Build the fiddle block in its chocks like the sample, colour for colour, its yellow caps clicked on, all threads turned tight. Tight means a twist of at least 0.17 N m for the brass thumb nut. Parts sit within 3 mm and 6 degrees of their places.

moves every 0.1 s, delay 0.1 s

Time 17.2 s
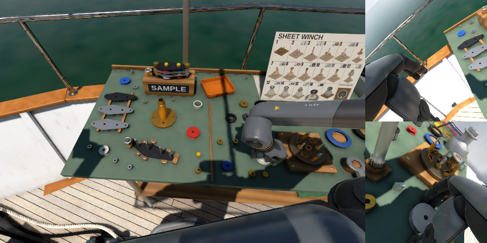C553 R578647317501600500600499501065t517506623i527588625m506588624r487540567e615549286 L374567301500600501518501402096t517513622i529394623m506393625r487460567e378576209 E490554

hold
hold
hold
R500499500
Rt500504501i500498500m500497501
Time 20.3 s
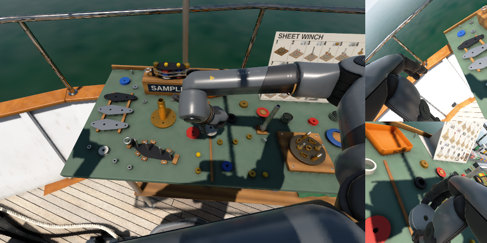C554 R523628339501600500582500558047t517515623i526578625m506579625r487542557e585554315 L374567301500600501518501402096t517513622i529394623m506393625r487460567e378576209 E490554

R447491494500484500500
R448492492500484501500e461492512
R448493489501484501500e457487510
R448494486501484500500
R449497481500484500500
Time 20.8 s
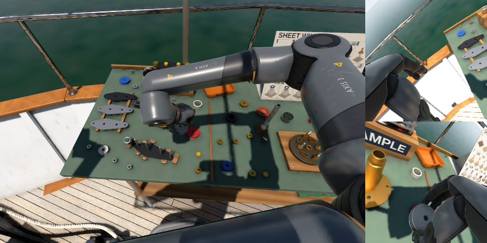C554 R494623336501600500561500580047t517515623i526578625m506579625r487542557e561549323 L374566301500600501518501402096t517513622i529394623m506393625r487460567e377576209 E490554

R451499479500485501500
R453497479500486501500
R459497482500487501500
R473505488500491501500
R487512494
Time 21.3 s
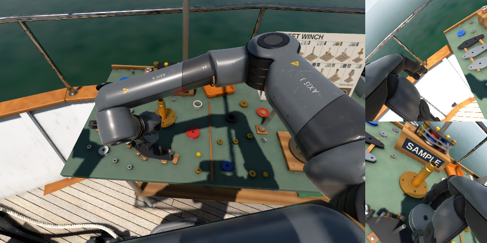C554 R468622326501600500537500593047t517515623i526578625m506579625r487542557e540549323 L374567301500600501518501402096t517513622i529394623m506393625r487460567e378576209 E490554

R497510498
hold
R501500500500499500500
hold
R500499500500500500500
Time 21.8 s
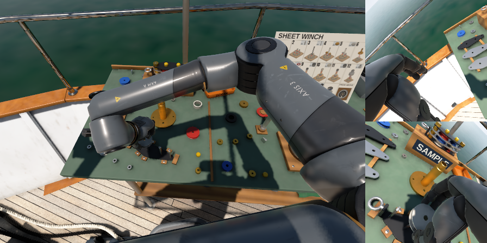C554 R465626324500600500533500594047t517515623i526578625m506579625r487542557e537551323 L374566301500600501518501402096t517513622i529394623m506393625r487460567e378576209 E490554

hold
hold
R500507501
R499513502500501500500
R500512502
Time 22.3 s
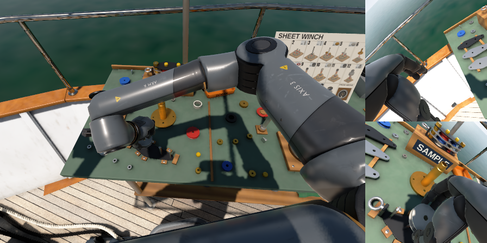C554 R465628324500600500534500594047t517515624i526578625m506579625r487542557e536552323 L374566301500600501518501402096t517513622i529394623m506393625r487460567e378576209 E490554

R501507501
R501506500
R501505500
R501503500
R500501500
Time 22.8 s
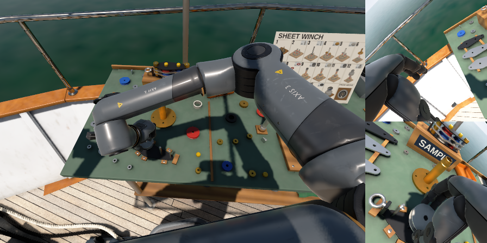C554 R465631325500600500534500594047t517515624i526578625m506579625r487542557e536553322 L374566301500600501518501402096t517513622i529394623m506393625r487460567e378576209 E490554

Rt503519497i499491499r500501500
hold
R500501500e502504500
R500507500
R500515500
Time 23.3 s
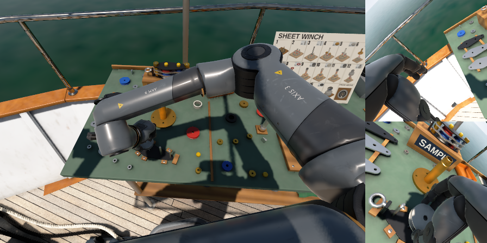C554 R465632325500600500534500594047t518515624i526578625m506579625r486543557e536554322 L374567301500600501518501402096t517513622i529394623m506393625r487460567e378576209 E490554

R500523500
R500525500
R500522500
R500515500
R500508500
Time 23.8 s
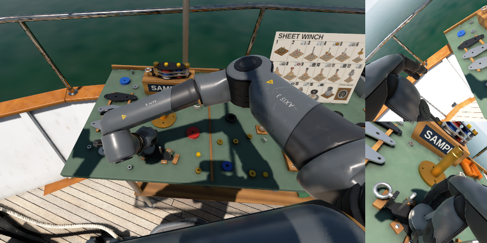C554 R465643325500600500534500594047t518515624i526578625m506579625r486543557e534560321 L374567301500600501518501402096t517513622i529394623m506393625r487460567e378576209 E490554

hold
hold
hold
Rt500510499i500496500m500495499
Rt500499500i500499500m500499500
Ri500501500m500501500
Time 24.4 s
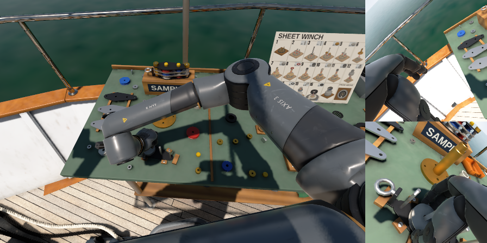C554 R465645325500600500534500594048t518514624i526578625m506579625r486543557e534561321 L374567301500600501518501402096t517513622i529394623m506393625r487460567e378576209 E490554

Rt500499500i500502500m500502500
Rt500499500i500502500m500502500
Rt500498500i500503500m500503500
Rt500493500i501507500m500507500r500499504
Rm500506500r500498506
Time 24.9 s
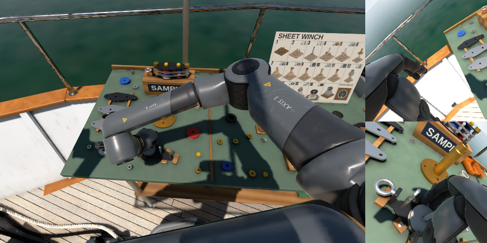C554 R465645325500600500534500594057t518510624i527583625m506584625r486543558e534561321 L374567301500600501518501402096t517513622i529394623m506393625r487460567e378576209 E490554

Rt499496500r500498507
Rr500499505
Rr500499504
hold
hold
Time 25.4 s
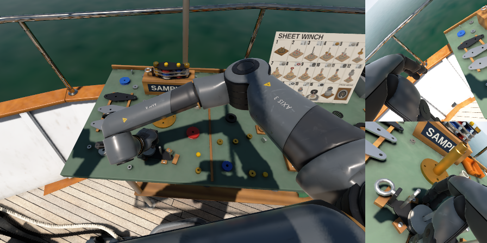C554 R465645325500600500534500594065t517506624i527587625m506588625r487540566e534561321 L374567301500600501518501402096t517513622i529394623m506393625r487460567e378576209 E490554

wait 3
R500494500
R501484500
R502471500500501500500t500505500i500495500m500494500
R505459500500502500500t500511500i499490500m500489500
R515458502500505500500t500511500i499489500m500488500e518480506
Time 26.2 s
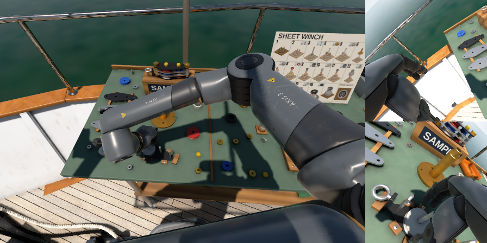C554 R465636325500600500535500594059t517508624i527584625m506584625r487540566e536555322 L374567301500600501518501402096t517513622i529394623m506393625r487460567e378576209 E490554

R530467505500511500500t500511500i499488500m500488500e525484505
R541480506500516499500t500509500i499495500m500494500e528481505
R547491507500518499500t500502500i500495500m500496500e527476503 Le500500500
R549498507499519500500t500503500e528480501
R549500508499519500500t500502499i500497499m500497499e534488499
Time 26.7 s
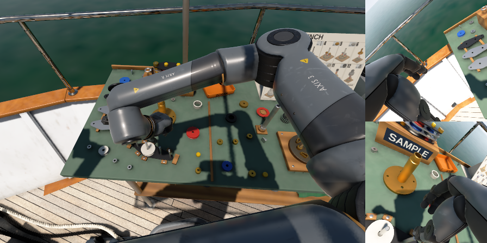C554 R481623327500600501554500584034t517521624i526572625m506571625r487540566e547546324 L374567301500600501518501402096t517513622i529394623m506393625r487460567e378576209 E490554

R549502508500519499500t501508499i500496499m500495499r500500498
R550503507500519499500t500501500i500501500m500501500r500500501
R550505507500519499500m500502500r500500501
R549506507500519499500
R548507507500519500500
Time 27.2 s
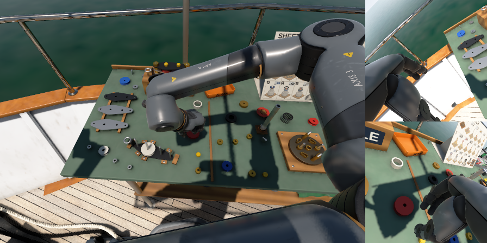C554 R507624331500600500579500561029t517525623i526570625m506570624r487540567e567543322 L374567301500600501518501402096t517513622i529394623m506393625r487460567e378576209 E490554

R548508507499519500500
R549509508499519500500
R549509508500518499500
R549509507500518499500
R548508507500519500500
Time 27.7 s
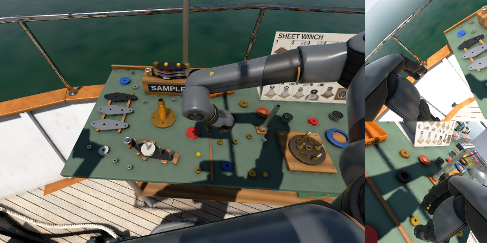C554 R534629335500600500595500530030t517524624i526570625m506570624r487540567e586543315 L374567301500600501518501402096t517513622i529394623m506393625r487460567e378576209 E490554

R548508507500519500500
R549508507500519500500
R547509507500518500500
R544509507500516499500
R533512505500512499500
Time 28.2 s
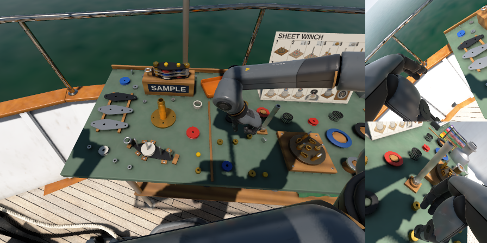C554 R560633338499600500600501495030t517524624i526570625m506570624r487540567e600542305 L374567301500600501518501402096t517513622i529394623m506393625r487460567e378576209 E490554

R517517502500507500500
R505515501
R499507500
R499502500
hold
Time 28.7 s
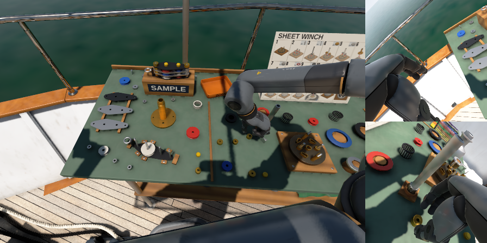C554 R569640340500600500599500483030t517524624i526570625m506570624r487540567e602544302 L374567301500600501518501402096t517513622i529394623m506393625r487460567e378576209 E490554

hold
R502504500
R504508500
R503512500
R501512500
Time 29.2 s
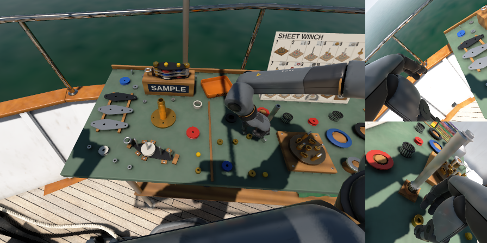C554 R570641340500600500599500483030t517524624i526570625m506570624r487540567e602545303 L374567301500600501518501402096t517513622i529394623m506393625r487460567e378576209 E490554

R501510500
R501508500
hold
hold
hold
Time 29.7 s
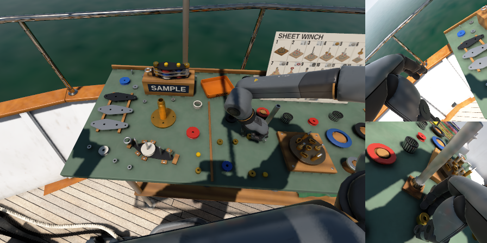C554 R570646340500600500599500483030t517524624i526570625m506570624r487540567e601548304 L374567301500600501518501402096t517513622i529394623m506393625r487460567e378576209 E490554

Rt500505500i500495500m500496500
hold
Rt500505500i500495500m500496500
Rt500504500i500495500m500496500
Rt500504500i500495500m500496500
Rt500504500i499495500m500496500
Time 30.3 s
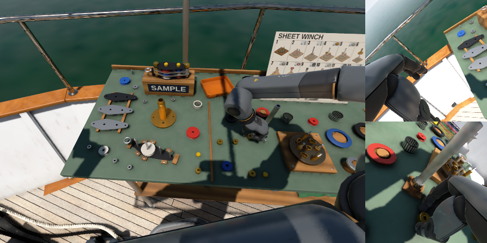C554 R570646340500600500599500483019t517529624i525564625m506565624r487540567e601548304 L374567301500600501518501402096t517513622i529394623m506393625r487460567e378576209 E490554

Rt500500499i500499500m500501500
Rt500507498i500497499m500498499r500500499
Rt501514496i500494498m500495498r500500497
Rt502519495i499491497m500492497
R500496500t502517495m500492497r500500497
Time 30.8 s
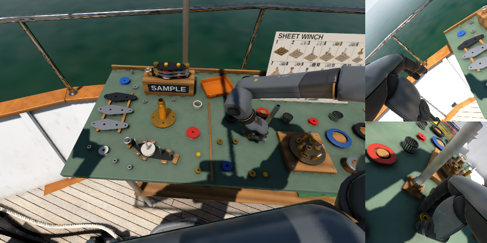C554 R570646340500600500599500483015t517532623i525562625m506563624r487540566e601547304 L374567301500600501518501402096t517513622i529394623m506393625r487460567e378576209 E490554

R500488500i499490497m500491497r500500497
R496478500500499500500r500500497
R491469499500497500500r500500497
R478470497500492500500
R462481495500487499500t502517494m500491496r500501497e486494513
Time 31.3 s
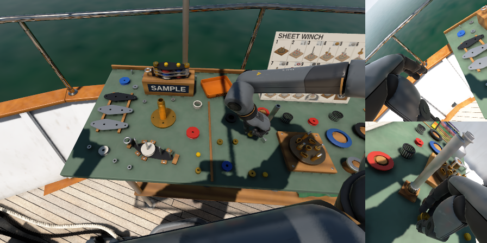C554 R568638340500600500599500485013t517533623i525561625m506563625r487540561e603544302 L374567301500600501518501402096t517513622i529394623m506393625r487460567e378576209 E490554

R451490494500483499500e477499521
R447492495500482500500
R447492495500482500500r500501499
R448492494500482500500
R449492493500482500500
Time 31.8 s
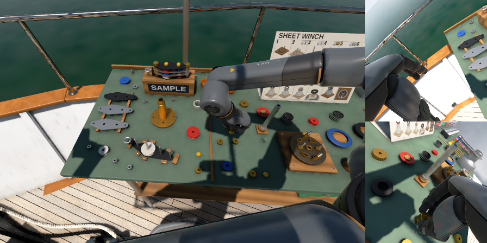C554 R544630337500600500599500515013t517533623i525561625m506563624r487541558e592543311 L374566301500600501518501402096t517513622i529394623m506393625r487460567e378576209 E490554

R448492494500482500500
R448492494500481501500
R448492494500482501500
R449492494500482500500
R449492494500482500500
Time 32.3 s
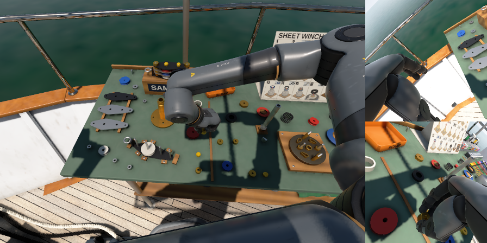C554 R516626334500600500588500547013t517533623i525561625m506563624r487542557e573544321 L374566301500600501518501402096t517513622i529394623m506393625r487460567e378576209 E490554

R448493494500482501500e456487507
R448494493500482501500e454484504
R448495494500482500500e457491501
R449496494500482500500e461499499
R449496494500482501500e465502498
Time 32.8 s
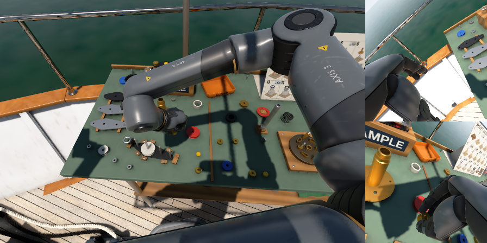C554 R485622331501600500565499576013t517533623i525561625m506563624r487542557e545539324 L374565301500600501518501402096t517513622i529394623m506393625r487460567e378575209 E490554

R450497494500482501500
R450497494500482501500
R453496495500483501500
R463499496500487501500
R480509498501493501500
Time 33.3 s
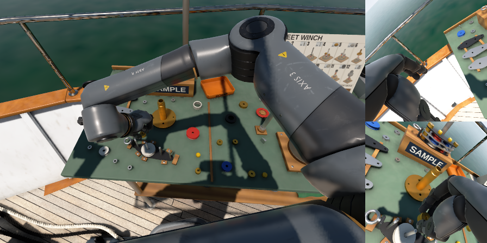C554 R460622328501600500540500592013t517533623i525561625m506563624r487542557e530542321 L374568301500600501518501402096t517513622i529394623m506393625r487460567e378577208 E490554

R493511500
R500507500
hold
hold
hold
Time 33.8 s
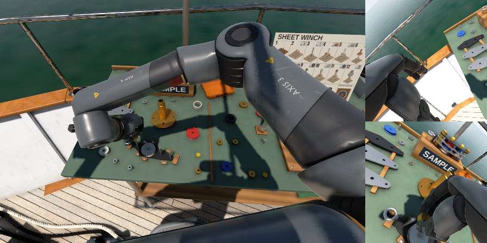C554 R455626327500600501534499594013t517533623i525561625m506563624r487542557e526543320 L374567301500600501518501402096t517513622i529394623m506393625r487460567e378577208 E490554

R497503502
R494507504
R495508503
R497507502
R500506501
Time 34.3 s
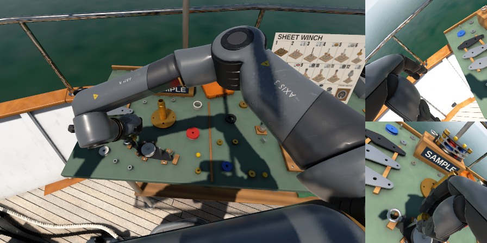C554 R453628328500600501534499594013t517533623i525561625m506563624r487542557e524545319 L374568301500600501518501402096t517513622i529394623m506393625r487460567e378577208 E490554

R502505501
R502505501
R500505501
R500503500
R500501500
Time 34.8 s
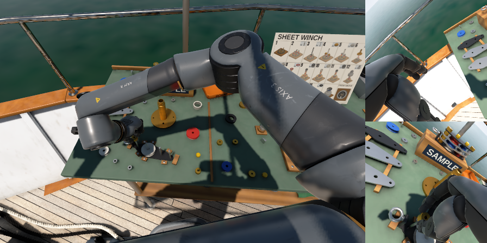C554 R453631329500600501534500594013t517533623i525561625m506563624r487542557e524547319 L374567301500600501518501402096t517513622i529394623m506393625r487460567e378577208 E490554

hold
hold
R500508500
R500518500
R500525500
